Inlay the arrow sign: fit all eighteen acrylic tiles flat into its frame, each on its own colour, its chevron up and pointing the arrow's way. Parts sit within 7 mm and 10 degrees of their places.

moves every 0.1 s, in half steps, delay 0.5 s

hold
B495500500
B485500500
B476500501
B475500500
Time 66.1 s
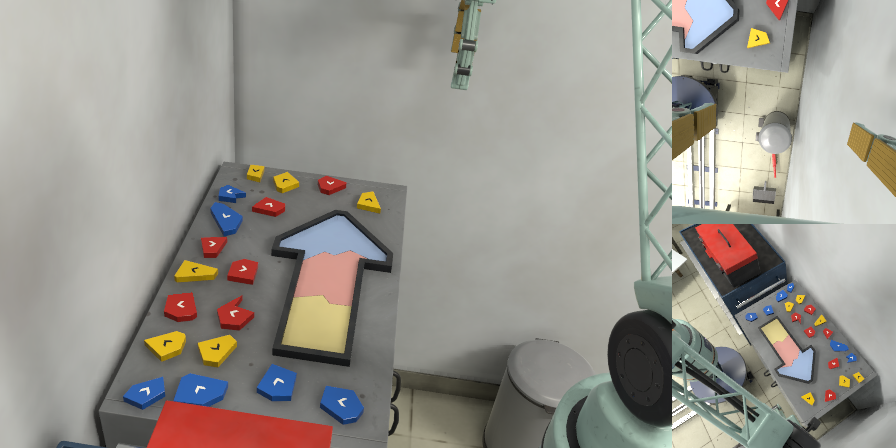C537 R574648584500600500514500599176e598518478

B485500500
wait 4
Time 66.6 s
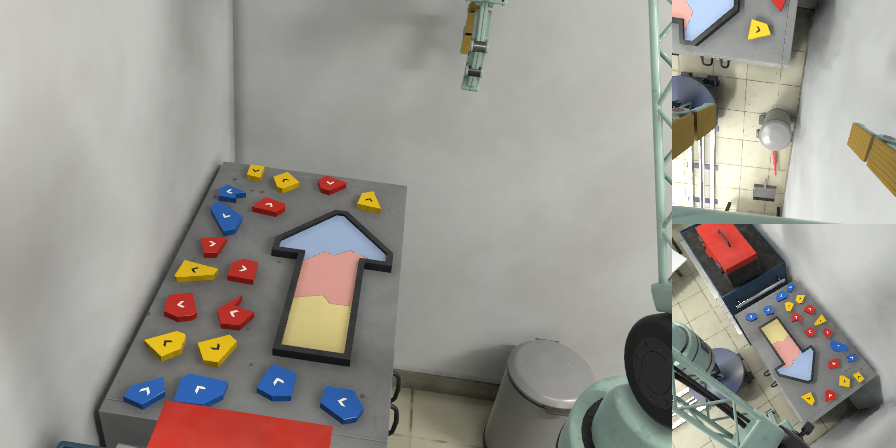C537 R580648583500600500514500599176e603518477

hold
R494500500500502500460
R485500500500508500460
R466500498500518500460
R444502496500528500460
R424510497500536500460
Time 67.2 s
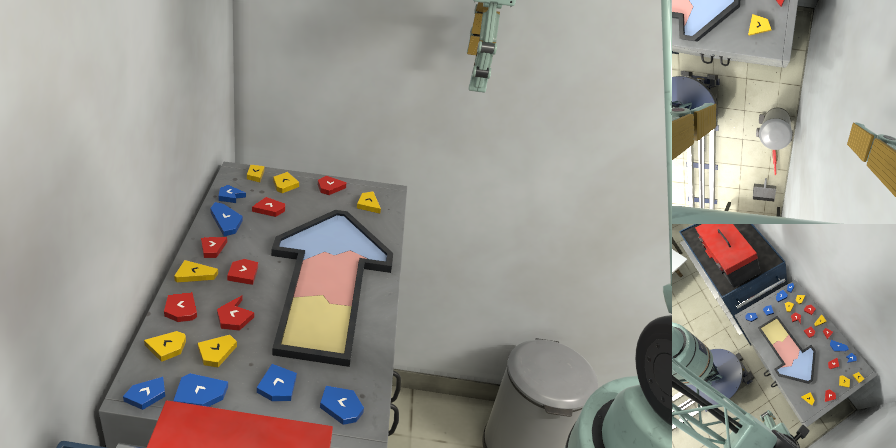C537 R582648583500600500514500599176e607518476

R413522498500540500460
R411546497500542500460
R411570497501544502461
R409588497501544502500
R409596497501544502500
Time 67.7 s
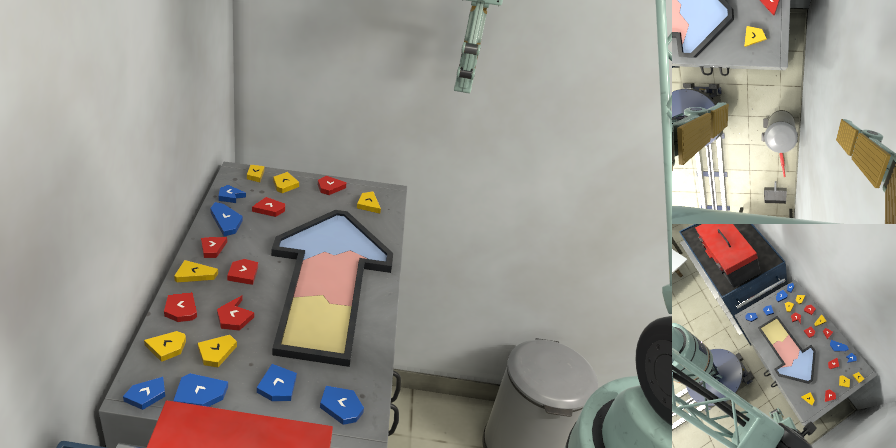C537 R573648582500600500530500595137e602520477

R409600497501544502500
R411600497503544503500
R411600498503542503500
R411598497503542503500
R413600498503542503500
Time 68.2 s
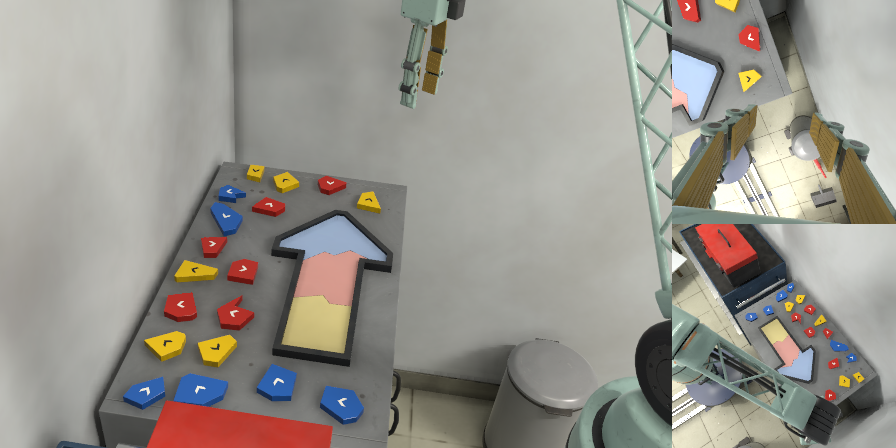C537 R552661581501600499562500579077e590526483

R419598496503540503500
R437588499504532505500
R456574499502522506500
R477548501
R492526500501502504500
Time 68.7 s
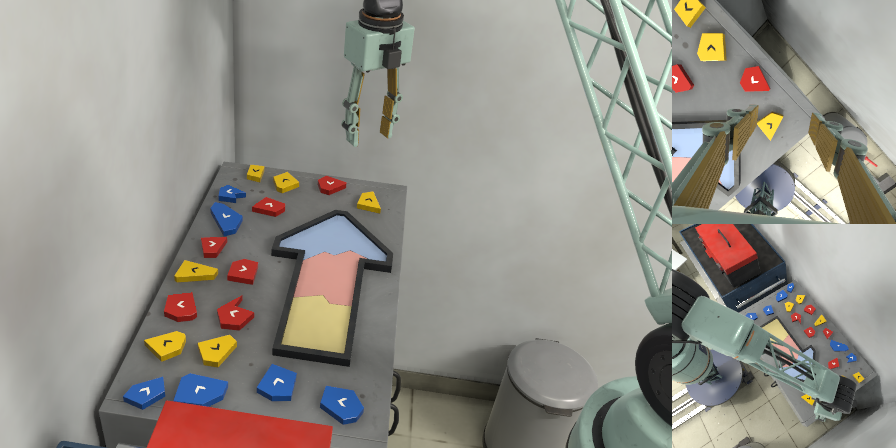C537 R528688581502600499588499547077e573540493

hold
hold
hold
hold
R500506500
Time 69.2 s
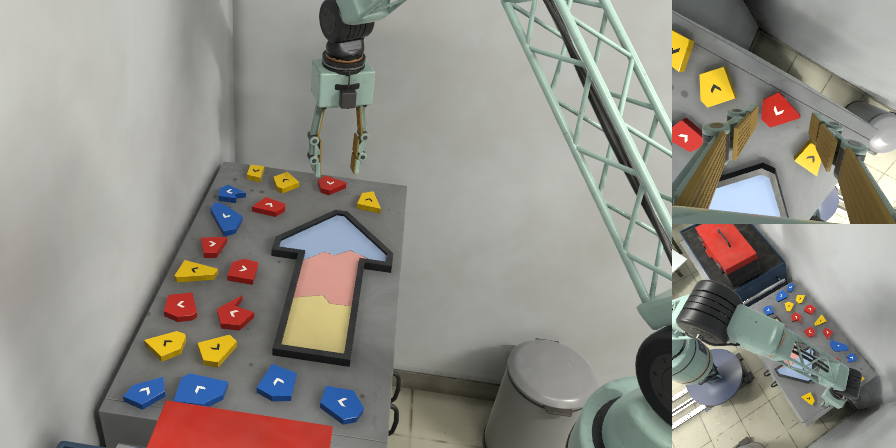C537 R513709580501600499597499523077e561554500

R500512500
R498524501
R498532501
R498530501502502499500
R498518501
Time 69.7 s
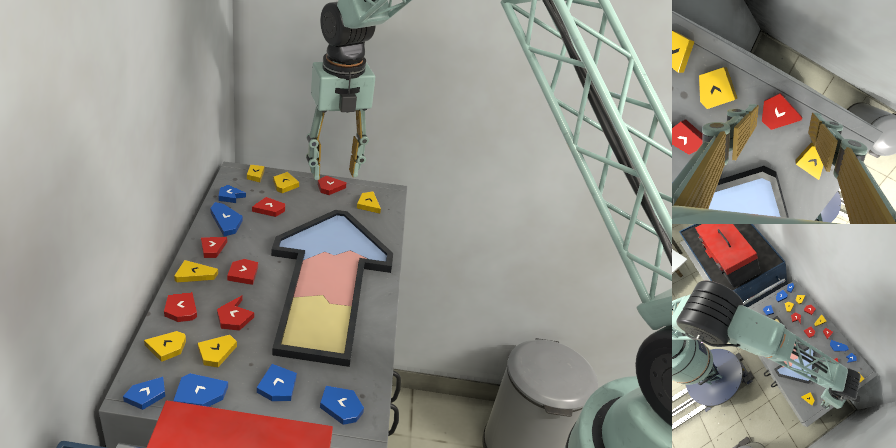C537 R513710580500600500597500524077e561554500

hold
R500502500
hold
R500500500500500500479
hold
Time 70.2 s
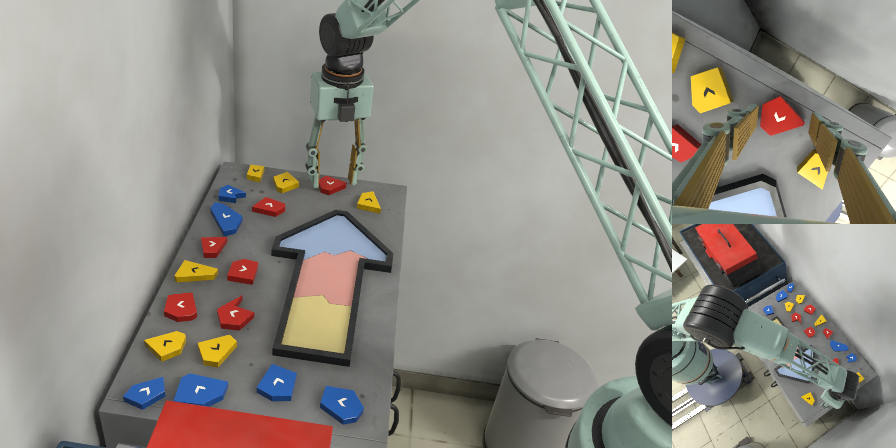C537 R513716580500600500597500523077e560557502

hold
hold
hold
hold
hold
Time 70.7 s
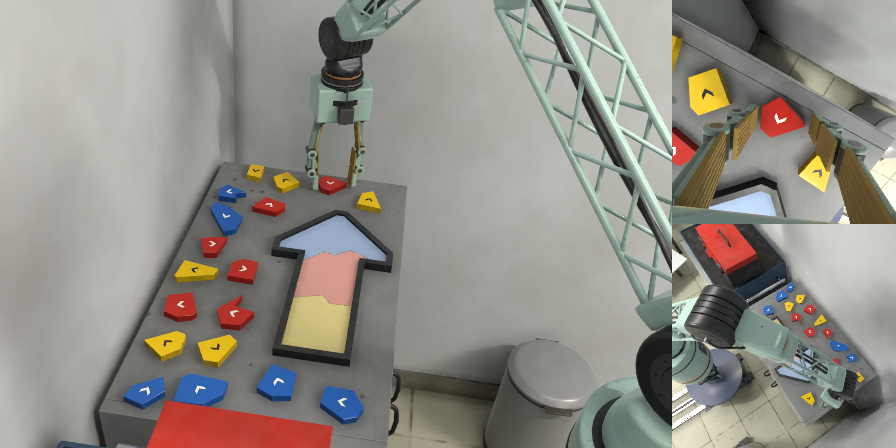C537 R513717580500600500597500523077e560557502

hold
R500494500
R500484500
R499464498
R499448496500496500500
R500446485498480501500
R497460471498464501500
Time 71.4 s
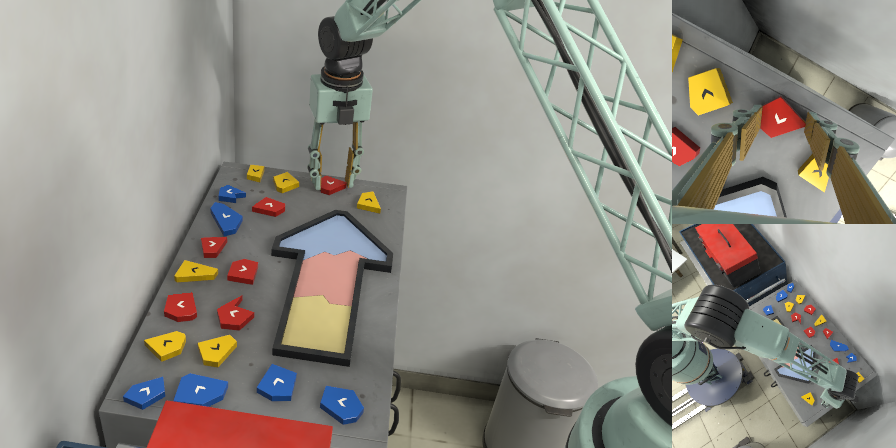C537 R513716580500600500597500523064e560557502

R496478453498442501500
R495490437499424498500
R495498430499414498500
R494498427497414499500
R492500429497412497500
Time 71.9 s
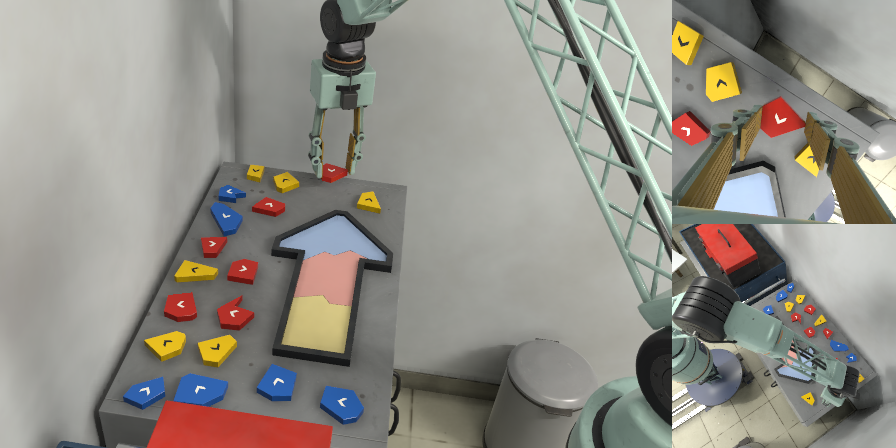C537 R512705577499600500593500536064e562550496

R494498428497414497500
R492500429497412499500
R494498427496410499500
R493500425497408499500
R493498425497410499500
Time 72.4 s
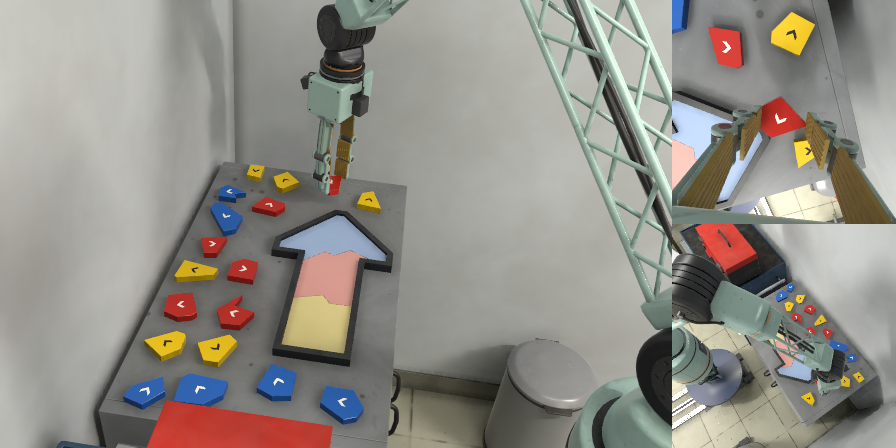C537 R511704561500600501549499587064e561542488

R493500425497408499500
R494500427497408497500
R494500427497408499500
R493498425497410499500
R494498427497410499500
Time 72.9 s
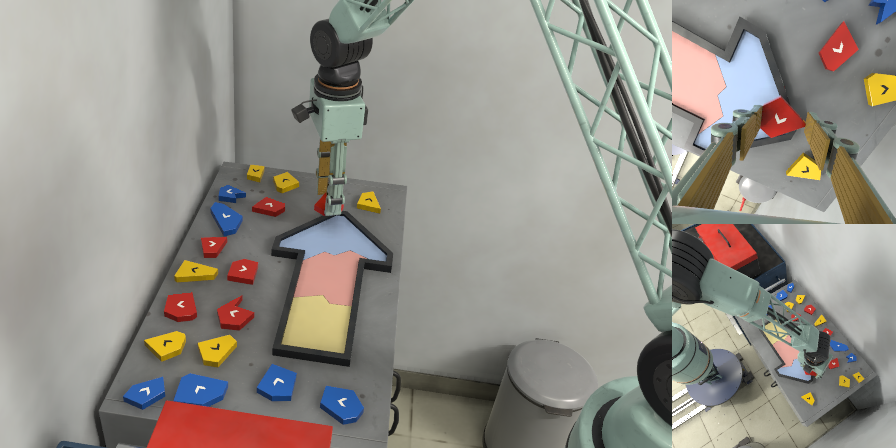C537 R509704539501600502460499592064e559534475

R492500429497412499500
R495502437497422499500
R496506453497444499500
R498512473498466501500
R499518490496484501500
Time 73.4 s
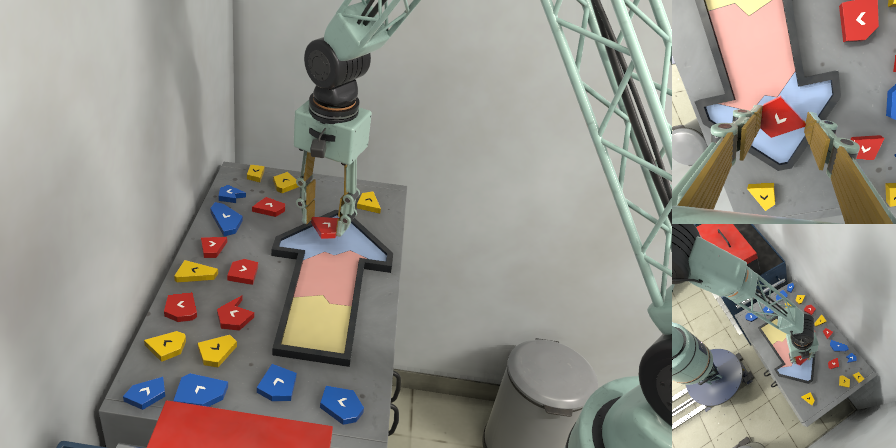C537 R507704521501600502408500538064e558529466

R499518498
R500514500
R500508500
hold
hold
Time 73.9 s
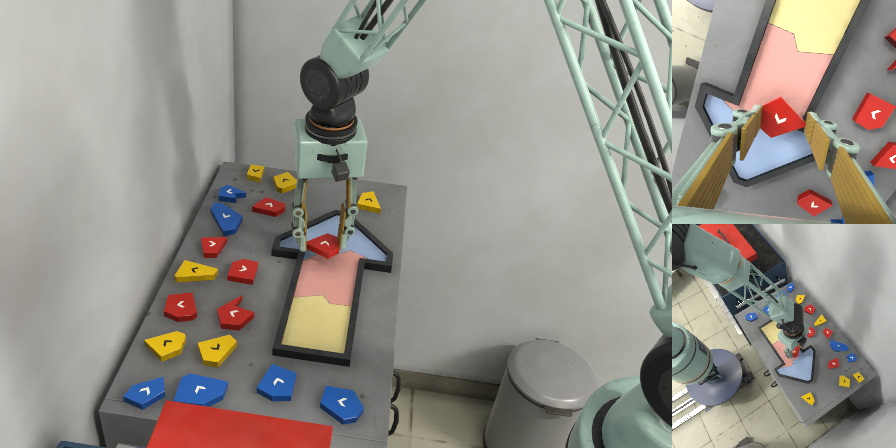C537 R506706509500600503401501484064e556526459

hold
R498502501
R498508501502500499500
R497512499
R499514498
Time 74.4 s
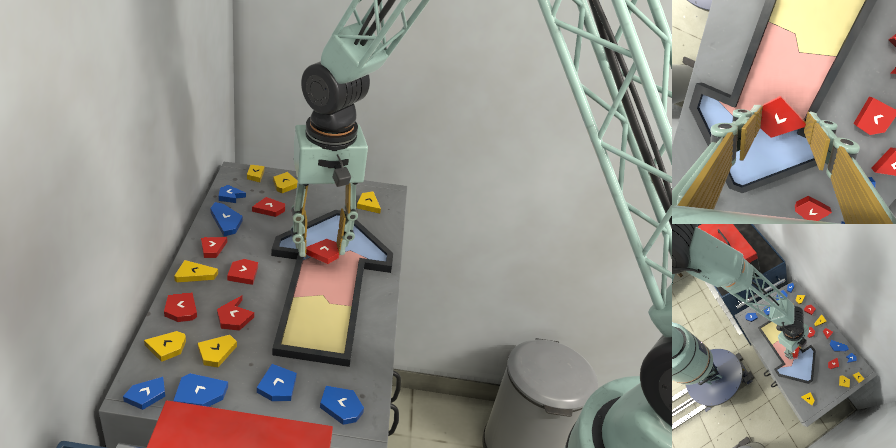C537 R506708509500600502401500484064e555527461

R500514500
R501514502
R500512500
R500508500
R500504500
R500502500500500500510
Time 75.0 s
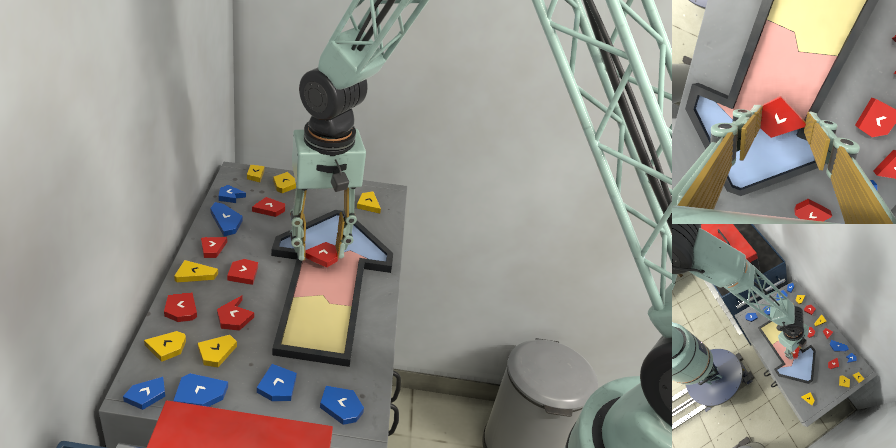C537 R506712509500600503401501484064e553529461

R500502500500500500506
hold
hold
hold
hold
hold
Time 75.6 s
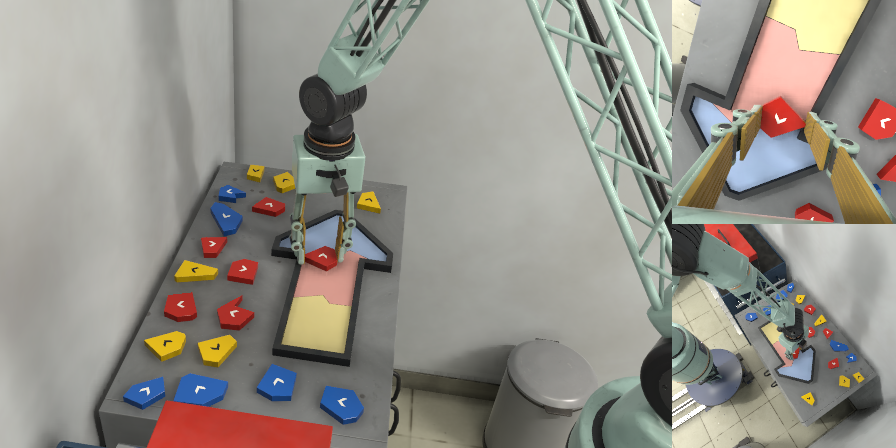C537 R506713509500600503401500484064e552530462

hold
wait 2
R500496500
R498488501
R497474503
R495462510499502498475
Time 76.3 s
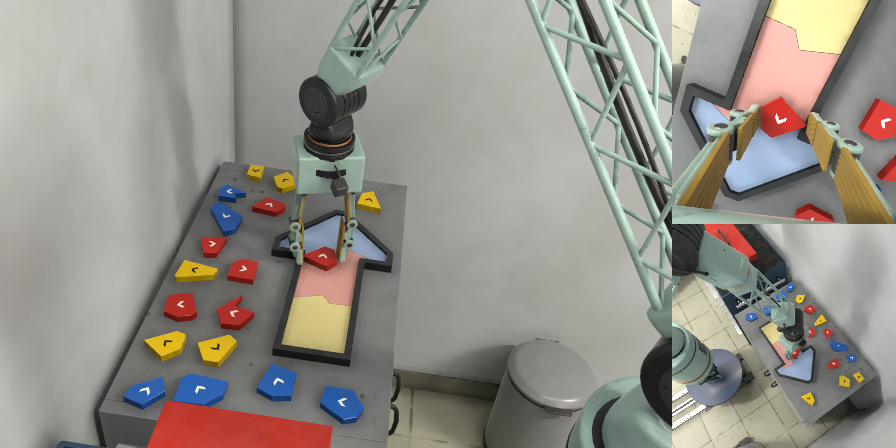C537 R506714509500600503401500484070e552530463

R484462535499504498500
R469470562500506500500
R455484592498510501500
R446494614498512501500
R440502624500512500500
R438504624501512502500
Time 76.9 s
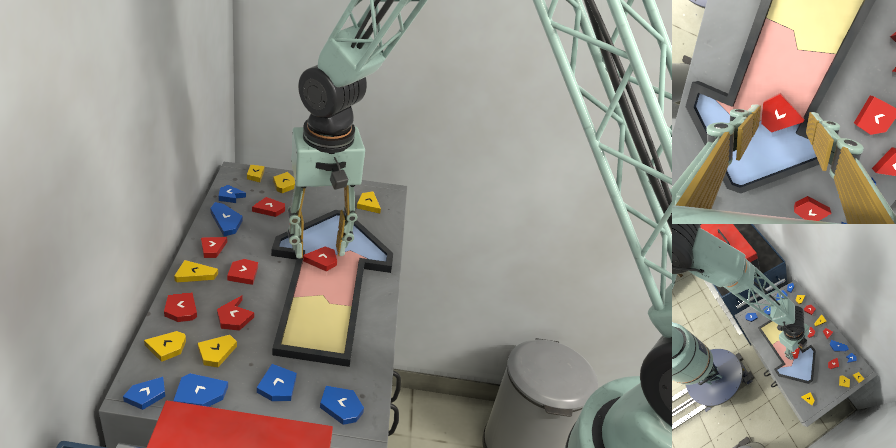C537 R505709510500600503401501485070e554528461

R438502624503512503500
R440504628503512503500
R437504627503512503500
R437506627505512503500
R440514624506512505500
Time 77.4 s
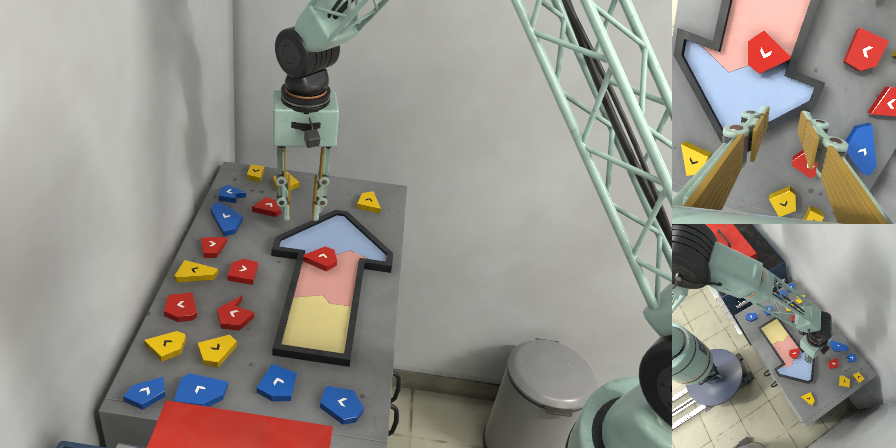C537 R493704534502600500400502494045e550537472

R444520616506510505500
R455526592506508505500
R466528565506506505500
R482520535506504505500
R492514515
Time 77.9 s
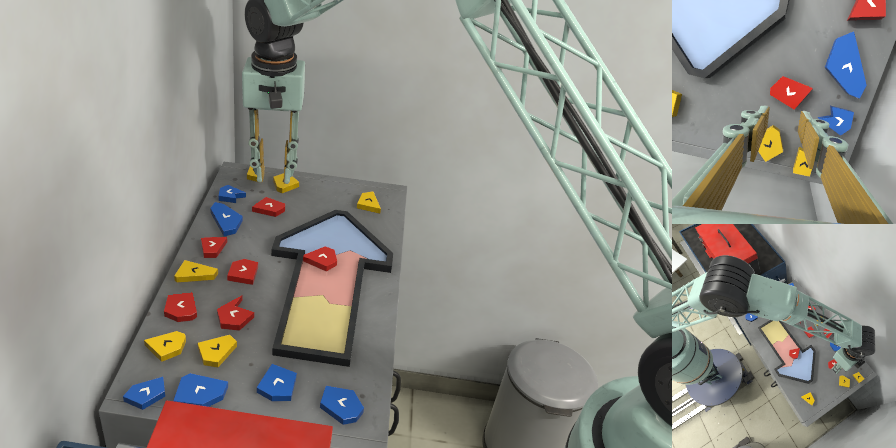C537 R476704570502600498400502506045e540565494

R499506503
hold
hold
hold
R500506500
